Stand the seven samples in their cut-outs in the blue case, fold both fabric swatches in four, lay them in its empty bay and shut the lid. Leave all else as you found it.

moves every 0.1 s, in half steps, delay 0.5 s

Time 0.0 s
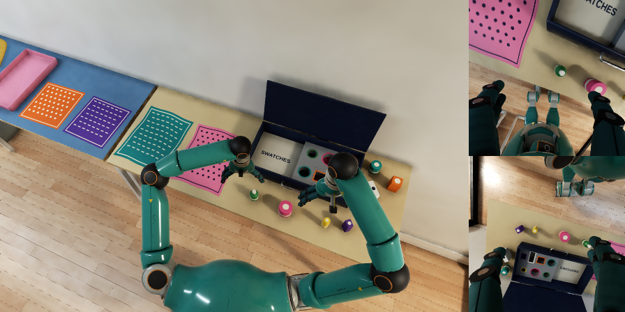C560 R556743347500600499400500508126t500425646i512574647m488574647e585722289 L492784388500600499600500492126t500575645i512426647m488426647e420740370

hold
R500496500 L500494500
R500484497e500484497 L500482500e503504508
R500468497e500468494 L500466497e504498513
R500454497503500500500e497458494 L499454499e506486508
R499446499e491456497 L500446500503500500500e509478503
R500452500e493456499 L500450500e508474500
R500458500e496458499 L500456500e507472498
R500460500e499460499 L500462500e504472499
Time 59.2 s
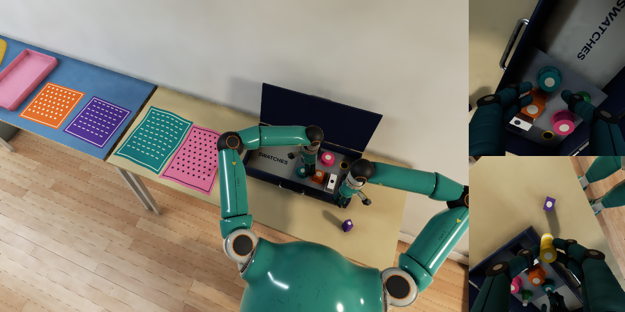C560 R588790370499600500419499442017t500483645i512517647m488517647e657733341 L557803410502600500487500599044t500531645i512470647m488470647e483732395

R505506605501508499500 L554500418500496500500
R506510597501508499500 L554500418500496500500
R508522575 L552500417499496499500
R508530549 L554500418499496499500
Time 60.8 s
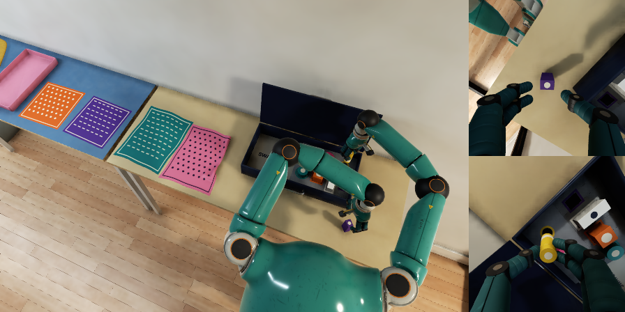C560 R602796420500600500412500453017t500483645i512517647m488517647e640743356 L594803353499600500477500597043t500531645i512470647m488470647e528724382

R500530500 L500540500t500488500i500512500m500512500
R500526500 L500536500t500488500i500512500m500512500
R500526500e501502499 L500522500t500499500i500501500m500501500
R500526500e501502499 Lt500496499i500503499m500503499
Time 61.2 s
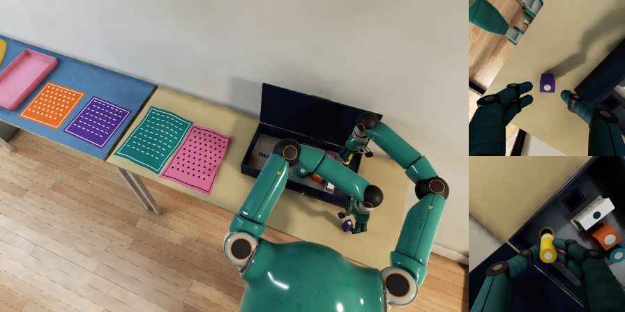C560 R602800420498600500412498453017t500483645i512517647m488517647e642745356 L594807353499600500476500597043t500531645i512470647m488470647e529727382

R500524500e501512501 Lt500492497i500506498m500506498
R500524500 Lt500488496i500510497m500510497
R499514501
hold
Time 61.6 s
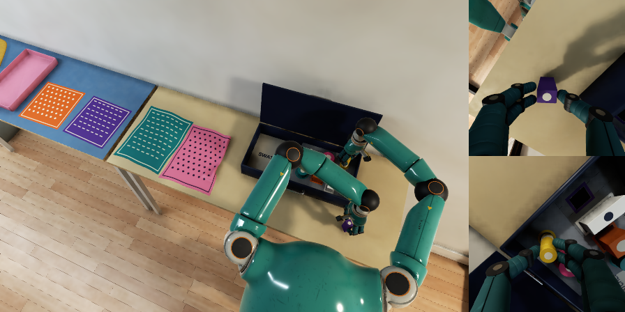C560 R602808420497600500412497453017t500483645i512517647m488517647e643749356 L594816353499600500476500597027t500522646i512478647m488478647e531731383

Lt500490497
hold
hold
Rt500505499i500496499m500496499 L500472500
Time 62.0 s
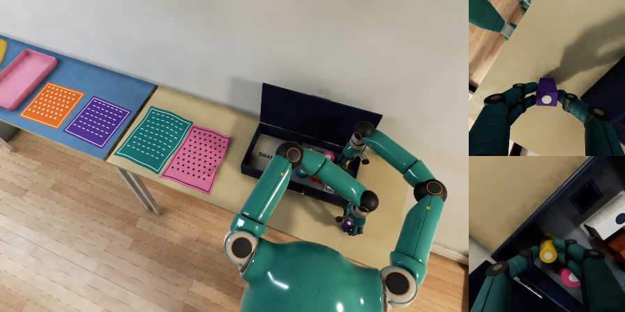C560 R602813420497600500412497453017t500483645i512517647m488517647e643751356 L594817353499600500476500597026t500521645i512479646m488479647e531732383

Rt500501500i500499500m500499500 L500442500
Rt500499500i500502500m500502500 L499420501
R500496500t500497500i500503500m500503500 L496410504
R500468500t500496500i500504500m500504500 L483416523500506500500
R503438497i500504500m500504500 L467432543500514500500
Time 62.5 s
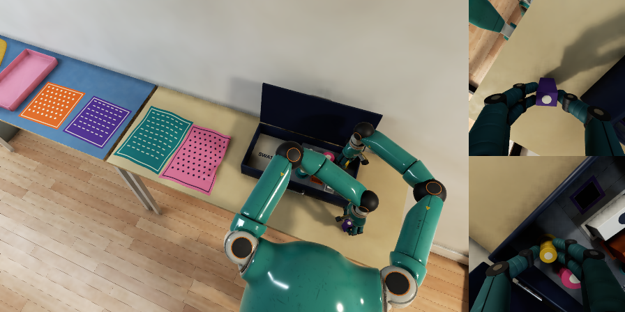C560 R602814420497600500412497453017t500483645i512517647m488517647e643751356 L594817353499600500476500597025t500521645i512479646m488479646e531732383

R509426476500496500500 L452460562499520501500
R519430449500492497500t500499500 L445486572499524501500
R530452423500488497500t500499500 L445500577500526500500
R538478406499484499500 L449500579500526500500
